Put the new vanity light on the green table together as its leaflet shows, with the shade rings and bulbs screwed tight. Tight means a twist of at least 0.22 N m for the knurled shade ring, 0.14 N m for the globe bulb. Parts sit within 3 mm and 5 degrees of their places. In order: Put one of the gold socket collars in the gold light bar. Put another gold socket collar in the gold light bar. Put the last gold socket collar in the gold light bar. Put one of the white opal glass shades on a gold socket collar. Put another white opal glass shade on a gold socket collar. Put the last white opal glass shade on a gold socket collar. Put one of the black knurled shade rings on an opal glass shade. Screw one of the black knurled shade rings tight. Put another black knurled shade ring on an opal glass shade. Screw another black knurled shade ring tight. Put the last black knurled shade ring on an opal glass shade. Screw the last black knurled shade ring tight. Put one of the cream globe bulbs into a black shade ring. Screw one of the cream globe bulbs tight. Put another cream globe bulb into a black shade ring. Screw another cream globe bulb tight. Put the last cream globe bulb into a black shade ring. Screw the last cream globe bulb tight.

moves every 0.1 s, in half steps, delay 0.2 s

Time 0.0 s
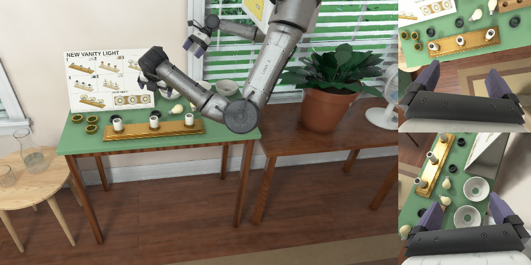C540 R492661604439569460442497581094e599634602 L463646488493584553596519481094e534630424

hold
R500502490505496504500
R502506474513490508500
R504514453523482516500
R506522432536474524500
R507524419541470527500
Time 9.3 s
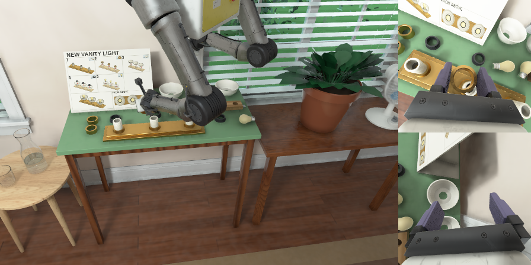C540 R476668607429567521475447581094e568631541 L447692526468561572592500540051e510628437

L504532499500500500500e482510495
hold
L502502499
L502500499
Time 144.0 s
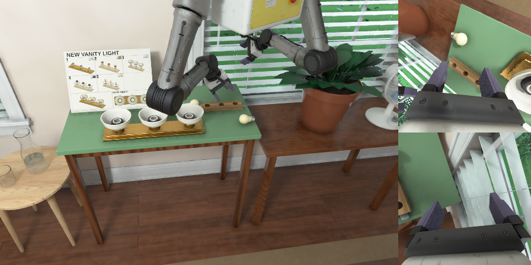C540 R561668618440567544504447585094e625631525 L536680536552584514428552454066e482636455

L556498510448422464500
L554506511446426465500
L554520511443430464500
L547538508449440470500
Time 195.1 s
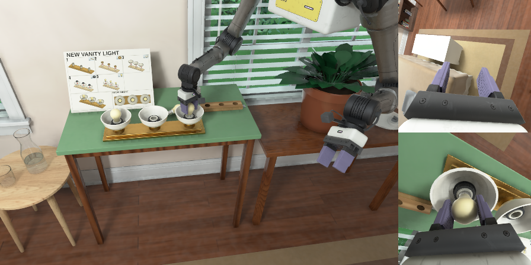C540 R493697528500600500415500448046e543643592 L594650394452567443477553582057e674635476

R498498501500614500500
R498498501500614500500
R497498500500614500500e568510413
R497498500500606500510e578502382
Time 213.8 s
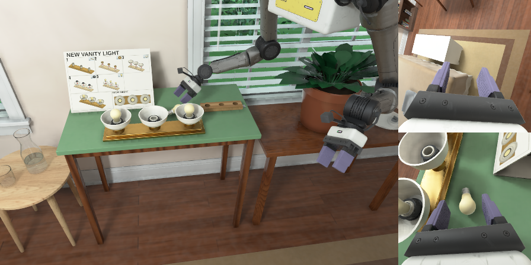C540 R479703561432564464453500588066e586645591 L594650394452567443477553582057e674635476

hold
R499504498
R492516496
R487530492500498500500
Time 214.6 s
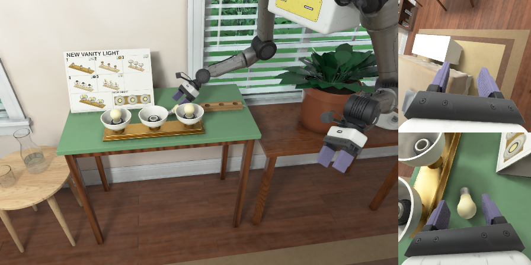C540 R476711559433564464453500588066e580646592 L594650394452567443477553582057e674635475

R500534500
R500526500500500500474
R500514500
hold
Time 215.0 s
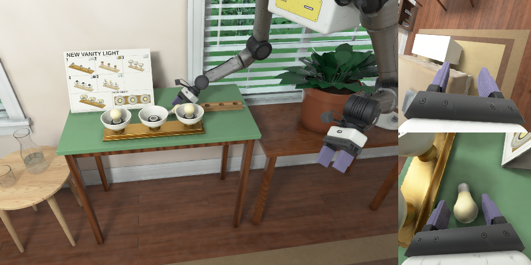C540 R476718559433564464453500588066e575647593 L594650394452567443477553582057e674635475

hold
hold
hold
hold
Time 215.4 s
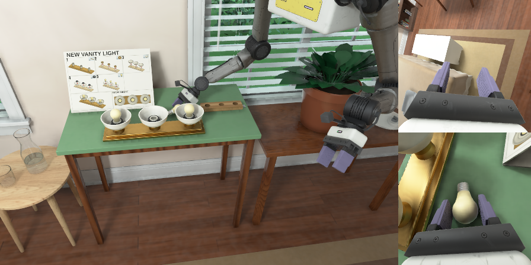C540 R476719559433564464453500588047e574647593 L594650394452567443477553582057e674635475

hold
R500500500500500500492
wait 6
R500480500
R499456498
R500426497e538498488
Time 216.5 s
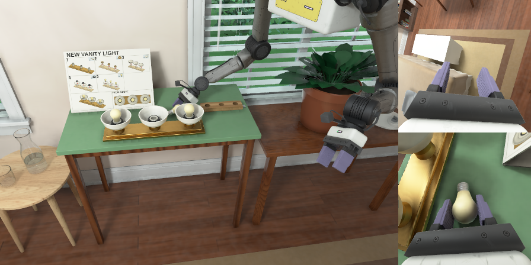C540 R476718559433564464453500588046e575647593 L594650394452567443477553582057e674635475

R498404497503498500500e540496487
R491390491517488503500
R484392477535478507500
R475412461556464510500
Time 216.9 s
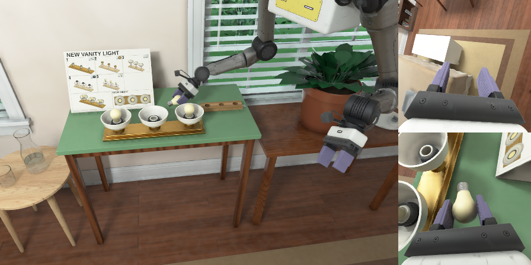C540 R475699558434566465450496586046e583646589 L594650394452567443477553582057e674635476

R468438451570454509500e450508488
R463462448576446508500
R464476449577442505500
R466484448573440500500
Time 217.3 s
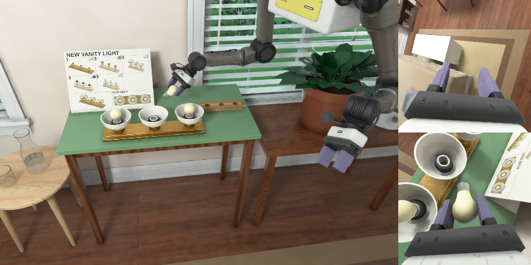C540 R469685549438576478428458556046e575647586 L594650394452567443477553582057e674635476

R466486448572440498500
R467488450571438494500e392488500
R467488450571438489500e388482493
R467488450567436485500
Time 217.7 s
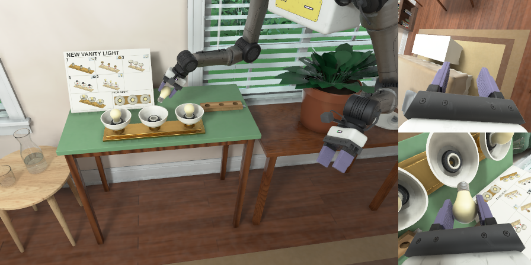C540 R462682538446584496417445493046e555647586 L594650394452567443477553582057e674635476

R467488450565436481500
R469490449563434478500
R470498450559438476500
R475520461547450479500
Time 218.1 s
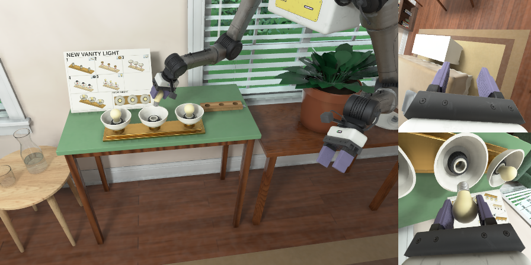C540 R455680528454588514429474435046e533641581 L594650394452567443477553582057e674635476

R484544474530466484500
R495554489515482490500
R499546496
R502526499
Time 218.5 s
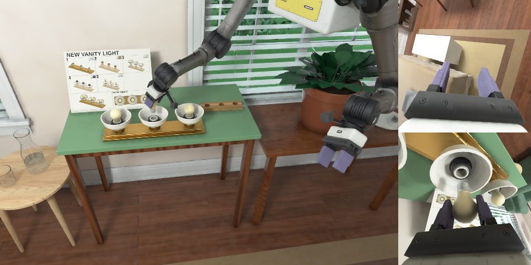C540 R451687522460588525448501415046e523636572 L594650394452567443477553582057e674635476

hold
hold
hold
R498502501501500502500
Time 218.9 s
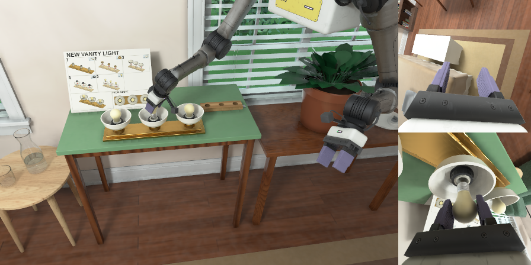C540 R452690522460588524448500414046e524636571 L594650394452567443477553582057e674635476

R497504502503500500500
R498508501503500500500
R499510498
R500516500
R500518500
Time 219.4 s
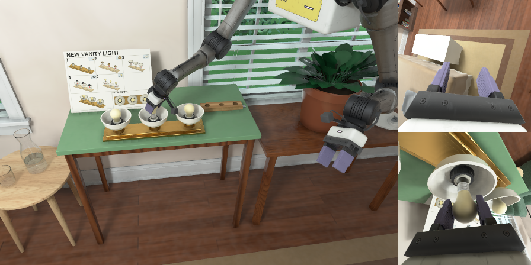C540 R451692522460588526448501414046e524636570 L594650394452567443477553582057e674635476

R500518500
R500514500
R500508500
hold
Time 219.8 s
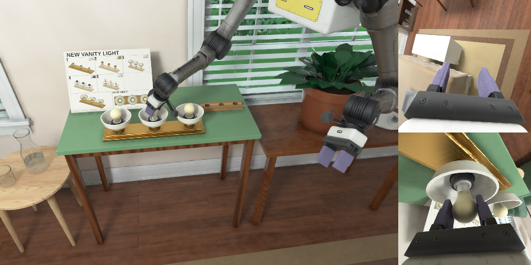C540 R451695522460588526448502415046e524636569 L594650394452567443477553582057e674635476

hold
R499500498
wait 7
R500500500500500500511
hold
hold
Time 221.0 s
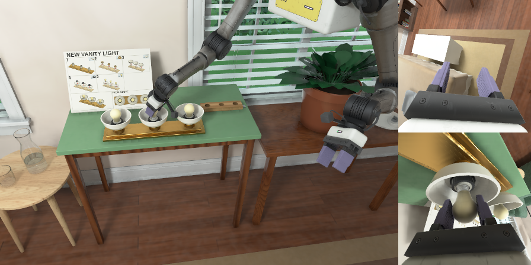C540 R451696523460588526448502415046e524636569 L594650394452567443477553582057e674635476

hold
R500500500502492496500
R499502498511460480500
R499502498520426466500
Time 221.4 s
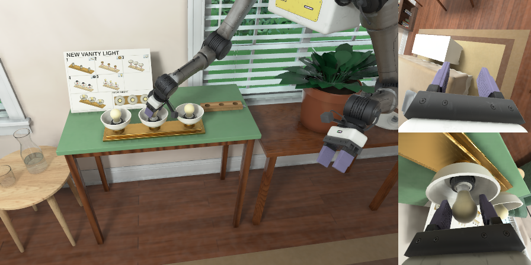C540 R451696522460588526450502414057e524636569 L594650394452567443477553582057e674635476

R498502501524408461500
R500502500521402461500
R502502499517402461500
R500500500514402464500
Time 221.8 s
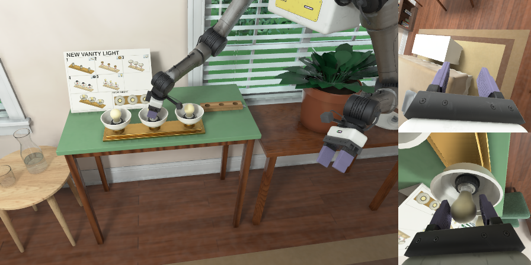C540 R451696522470594518510522403057e517632573 L594650394452567443477553582057e674635475

R500500500511400468500
R500500500508398470500
R500500500504396471500
R500500500500396473500
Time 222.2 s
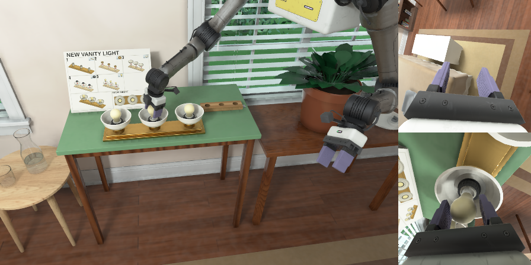C540 R451696522484598510576519438057e510627577 L594650394452567443477553582057e674635476

R500500500496396476500
R502500499495398479500
R501500502498396487500
R500500500499396496500
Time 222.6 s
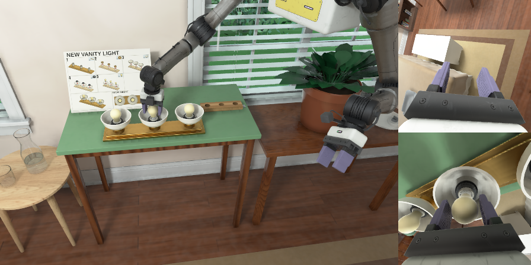C540 R452697522498600501600502507057e505623578 L594650394452567443477553582057e674635476

R500500500499396498500
R500500500500406500483
R499500498500442500500
R502500499500478500500
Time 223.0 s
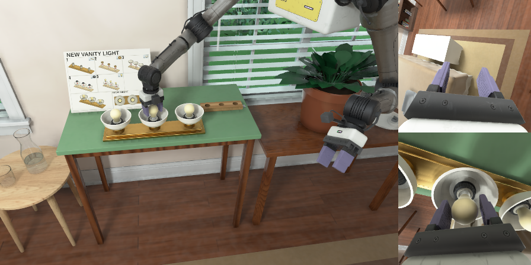C540 R451696522499600500570500571057e502620579 L594650394452567443477553582057e674635476

hold
hold
hold
hold
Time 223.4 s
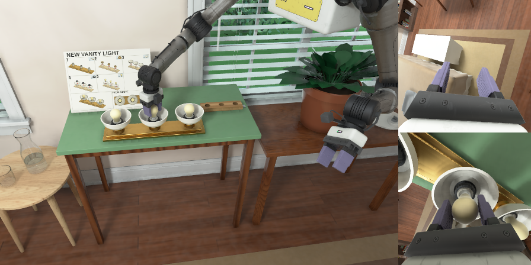C540 R452696522500600500563500578047e501619580 L594650394452567443477553582057e674635476

hold
R498500501500500500492
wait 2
R497500500500546500500e502500499
R497500500500592500500
R497500500500614500500
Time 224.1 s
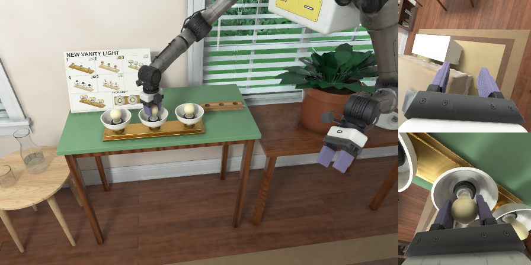C540 R452696522500600500571500570046e501619580 L594650394452567443477553582057e674635476

R497500500500616500500
R497500500498616501500
R497500500498616501500
R497500500498616501500
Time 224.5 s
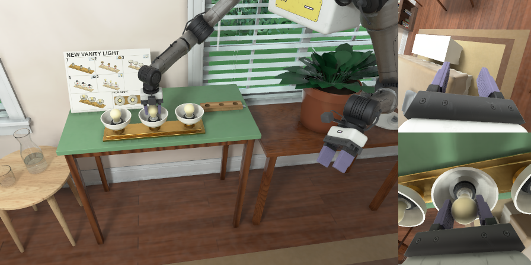C540 R452697522500600500600500496046e504623578 L594650394452567443477553582057e674635476

R497500500500614500500
R497500500500614500500
R497500500498614501500
R497500500498614501500
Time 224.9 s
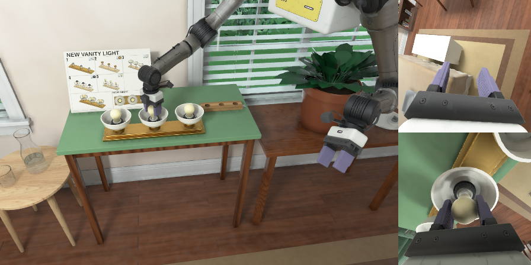C540 R452697522500600500565500424046e508626576 L594650394452567443477553582057e674635476

R497500500500614500500
R497500500500616500500
R497500500498616501500e517512486
R497500500498614501500
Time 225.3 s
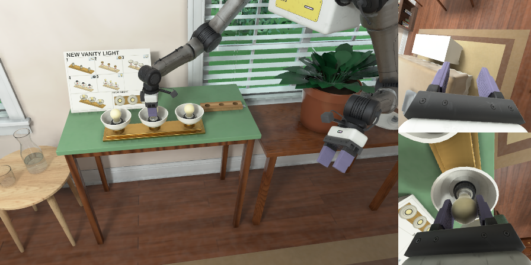C540 R452697522500600500487500401046e513629572 L594650394452567443477553582057e674635476

R497500500498614501500
R497500500498614501500
R497500500498614501500
R497500500498614501500
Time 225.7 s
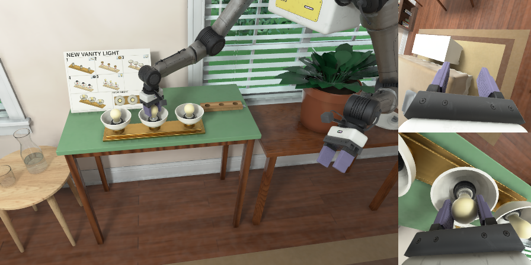C540 R452697522500600500419500442046e517632568 L594650394452567443477553582057e674635476

R497500500498614501500
R497500500501616502500
R497500500501616502500e516504474
R497500500500614503500
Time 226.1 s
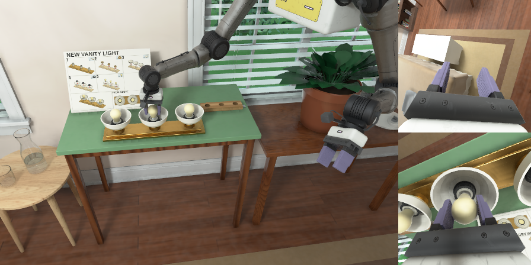C540 R452697522500600500402500521046e521633561 L594650394452567443477553582057e674635476

R497500500500606503510e521502461
R497500500500568503500
R497500500501526502500
hold
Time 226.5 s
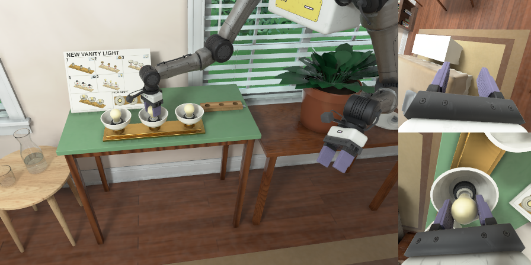C540 R452697522500600500439500579052e525634555 L594650394452567443477553582057e674635476

R502500499500492500500
R502500499500454500500
R500500500500414500500
R500500503500392500500
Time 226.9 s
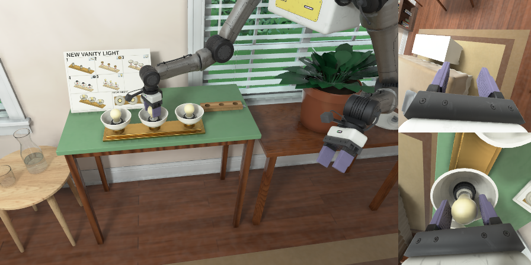C540 R452697522499600500431499572056e524634556 L594650394452567443477553582057e674635476

R500500500500388500500
R500500500500386500500
R500500500500386500500
R500500500502388499500
